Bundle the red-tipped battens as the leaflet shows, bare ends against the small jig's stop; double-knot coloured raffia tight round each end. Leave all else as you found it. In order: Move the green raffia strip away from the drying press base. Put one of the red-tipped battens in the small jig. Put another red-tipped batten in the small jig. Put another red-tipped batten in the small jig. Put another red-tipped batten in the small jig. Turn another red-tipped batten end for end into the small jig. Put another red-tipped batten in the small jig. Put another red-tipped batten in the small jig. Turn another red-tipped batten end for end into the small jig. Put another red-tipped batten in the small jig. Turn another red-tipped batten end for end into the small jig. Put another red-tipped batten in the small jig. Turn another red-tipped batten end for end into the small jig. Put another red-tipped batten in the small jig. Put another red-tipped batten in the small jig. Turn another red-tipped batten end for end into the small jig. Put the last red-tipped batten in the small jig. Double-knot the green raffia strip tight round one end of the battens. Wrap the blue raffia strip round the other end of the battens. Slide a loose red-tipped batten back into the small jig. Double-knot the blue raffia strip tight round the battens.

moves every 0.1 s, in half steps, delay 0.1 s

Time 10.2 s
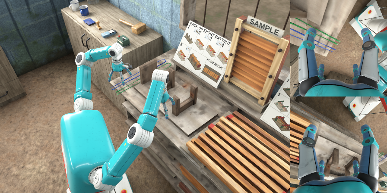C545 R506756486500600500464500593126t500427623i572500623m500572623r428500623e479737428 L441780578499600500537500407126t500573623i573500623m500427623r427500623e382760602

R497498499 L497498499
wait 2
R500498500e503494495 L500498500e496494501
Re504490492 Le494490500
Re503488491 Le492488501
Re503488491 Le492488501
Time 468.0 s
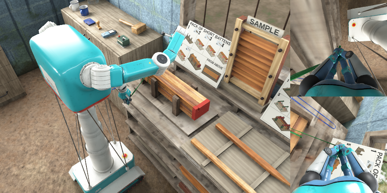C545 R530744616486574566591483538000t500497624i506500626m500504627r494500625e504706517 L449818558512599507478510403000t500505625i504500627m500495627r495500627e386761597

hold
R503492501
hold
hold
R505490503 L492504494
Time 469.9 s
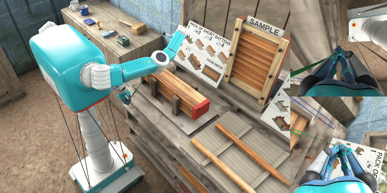C545 R531743617485574566591484539000t500497624i506500626m500504627r494500625e503705519 L449819557513599507478510403000t500505625i505500627m500495628r495500627e385761597

R510482505 L487508492
R510482505
hold
hold
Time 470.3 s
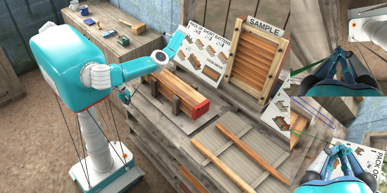C545 R531743617485574565591484539000t500497624i506500626m500504627r494500625e502705520 L449819557513599508478510403000t500505625i505500627m500495628r495500627e385762597

R499492496 L498500501
R487502487 L506492506
R489504487 L508492506
R494502494
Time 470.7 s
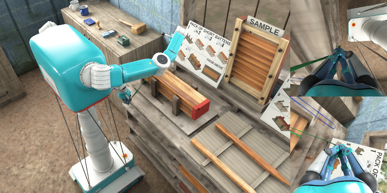C545 R530744616486573567591482538000t500497624i506500626m500504627r494500625e504707516 L450818558512599507477510403000t500505625i505500627m500495627r495500627e385761597

hold
L498496501
hold
hold
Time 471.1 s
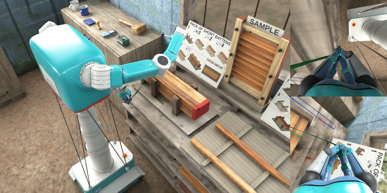C545 R530744615486573567591482538000t500497624i506500626m500504627r494500625e505708515 L450818558512599507477510403000t500505625i505500627m500495627r495500627e386761598

hold
Rt500528476i459500460m500456460r538500463 Lt500470474i455500458m500547457r544500458
Rt500511490i478500480m500476482r520500482 Lt500487488i473500479m500528478r525500480
Rt500490498i505500495m500500493r495500496 Lt500508497i498500492m500503492r499500493
Rt500483501i516500498m500516496r485500499 Lt500516500i515500496m500485496r481500498
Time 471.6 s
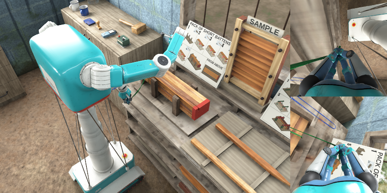C545 R530744615486573567591482538000t500496623i507500625m500505627r493500624e505708515 L450818558512599507477510403000t500505624i505500627m500494627r494500627e386761598

Rt500480501i517500498m500521495r482500500 Lt500519500i520500495m500481495r480500497
Rt500483501i515500499m500521497r488500501 Li521500497m500481497r481500497
Rt500494500i506500500m500510500 Lt500505500i510500500m500491500r493500499
Rt500501500i501500501m500502502r499500501 Lt500499500i502500501r499500500
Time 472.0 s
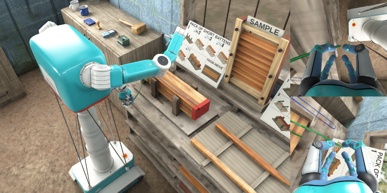C545 R530744615486573567591482538033t500476623i522500622m500523621r478500623e505708515 L450818558512599507477510403032t500523623i522500621m500478621r477500622e386761598

Rt500503500m500498502 Lt500498500i498500502r502500501
Lm500501501
hold
Lm500501500
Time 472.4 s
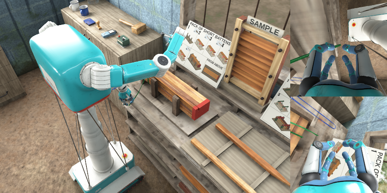C545 R530744615486573567591482538031t500478623i522500623m500522623r478500623e505708515 L450818558512599507477510403031t500522623i522500623m500477623r478500623e386761598

hold
hold
hold
hold
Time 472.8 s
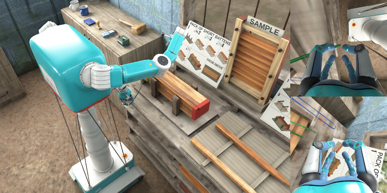C545 R530744615486573567591482538030t500478623i522500623m500522623r478500623e505708515 L450818558512599507477510403031t500522623i522500623m500478623r478500623e386761598

hold
hold
hold
hold
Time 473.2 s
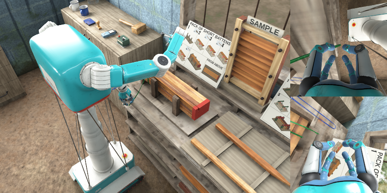C545 R530744615486573567591482538030t500478623i522500623m500522623r478500623e505708515 L450818558512599507477510403031t500522623i522500623m500478623r478500623e386761598

hold
R501482485 L492478496501502497500
R503468470500498500500e522488465 L488458495504506494500
R501462449503494497500 L482440495506510492500
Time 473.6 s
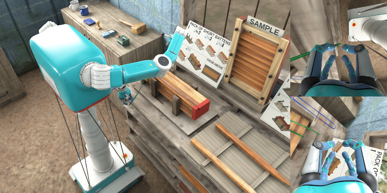C545 R530743614486573567591482538030t500478623i522500623m500522623r478500623e506708514 L449816558512599507477510403031t500522623i522500623m500478623r478500623e386761598

R491464438505488496500 L478430497506514487500
R478480431508482493500 L479438507509518482500e489494537
R465498431511474490500 L482454516510522478500e486492547
R461506431513472489500 L484464522510522478500e481492550
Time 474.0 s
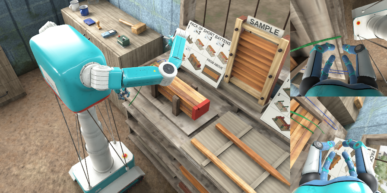C545 R527737600483571569585476546030t500478623i522500623m500522623r478500623e512708499 L445802559526596511467519408031t500522623i522500623m500478623r478500623e383761604

R461506431514472491500 L485468524510522478500
R461508433514472491500 L484468522509522476500
R460514433516472491500 L484468522507522477500
R457524438518476492500 L485468524505522475500
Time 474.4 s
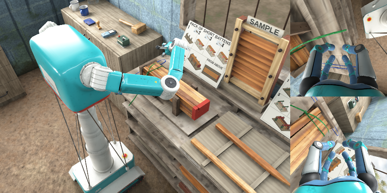C545 R518739586473565571572464560030t500478623i522500623m500522623r478500623e513714481 L442795564544589511456532416031t500522623i522500623m500478623r478500623e379759615

R454534443522480495500 L485468526505522475500
R455540445525482498500 L485468524505522475500
R456544447525482498500 L486470521505520477500e470474552
R454544448523482499500 L492482513504512486500
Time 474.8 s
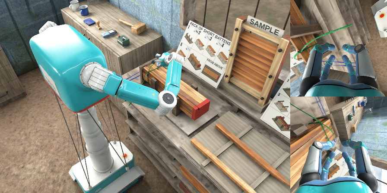C545 R508747574464554576561451563030t500478623i522500623m500522623r478500623e509725466 L440788569561579505450543425031t500522623i522500623m500478623r478500623e371755627

R454544448523482499500 L497492505501504496500
R456544447525484498500
R457540453523484499500
R472524471515490500500e473526475
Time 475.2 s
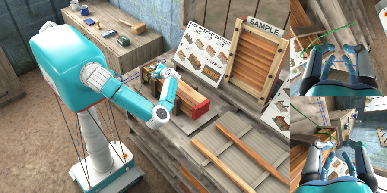C545 R497757562455541580552439560030t500478623i522500623m500522623r478500623e499736453 L439786570564577503449545427031t500522623i522500623m500478623r478500623e369753631

hold
hold
hold
R483490507491486484500 L492490507508520506500
